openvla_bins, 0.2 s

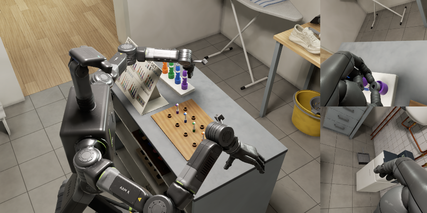R 298 215 1240, 3 73 68, 100 -5 1, 96, tips 15 -12 123, 21 106 124, 4 106 125, -13 107 122, -28 104 102. L 177 -179 1979, 3 74 68, -27 66 -70, 5, tips 18 -32 107, 18 -60 108, 6 -45 64, -10 -42 58, -22 -41 52. Base. Camera 1398, -3 -73 -68

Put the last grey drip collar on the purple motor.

128 128 128 128 128 128 255 128 128 128 128 128 128 128 128 128 128 128 128 128 128 128 116 100 138 128 128 128 0 128 128 128 128 128 128 128 128 128 128 128 128 128 128 128 128 128 128
